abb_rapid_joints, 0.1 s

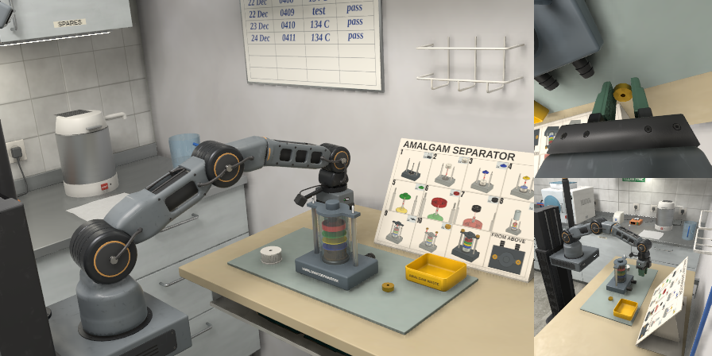R joints 9 60 46 0 73 0, 675 -99 76, 1 0 -100, 16 99 0, 26. Torso joints 536. Base. Camera -457 -1121 690, 63 72 -29, 73 -68 -9
MoveAbsJ [9.2,60.2,46.1,0.1,73.3,-0.3], vmax, fine, tool0;
g_MoveTo 26.3;
Set_torso [536.2];
Set_base [0.0,0.0,0.0];

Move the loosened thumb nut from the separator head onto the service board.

MoveAbsJ [8.9,64.9,44.0,-0.1,70.8,0.2], vmax, fine, tool0;
g_MoveTo 16.9;
